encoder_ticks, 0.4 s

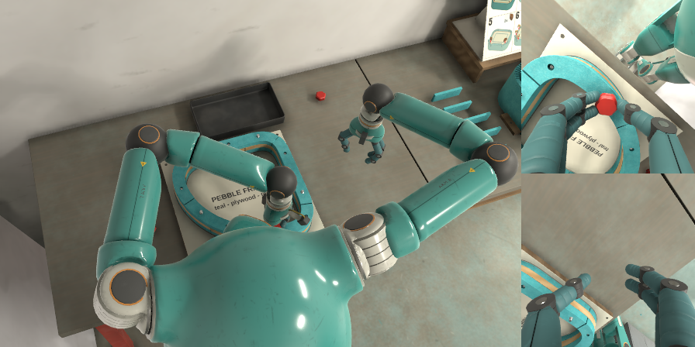R joints 57 96 -50 116 -85 80 -16, 378 -399 139, 0 -1 -100, -61 -79 0, 48, tips 0 -33 145, 12 32 147, -12 32 146. L joints 106 11 -84 110 -91 77 -107, 229 -121 101, -1 -1 -100, -68 74 0, 23, tips 0 20 146, 12 -19 147, -12 -21 146. Torso joints 472. Base. Camera -299 106 1325, 49 -16 -86, -25 -97 4
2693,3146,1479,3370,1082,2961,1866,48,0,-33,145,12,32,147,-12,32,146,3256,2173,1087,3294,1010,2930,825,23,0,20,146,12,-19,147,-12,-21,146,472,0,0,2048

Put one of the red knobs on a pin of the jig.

2693,3145,1479,3370,1082,2961,1867,48,0,-33,145,12,32,147,-12,31,146,3258,2179,1086,3297,1011,2927,223,8,0,8,142,12,-10,144,-12,-12,143,472,0,0,2048
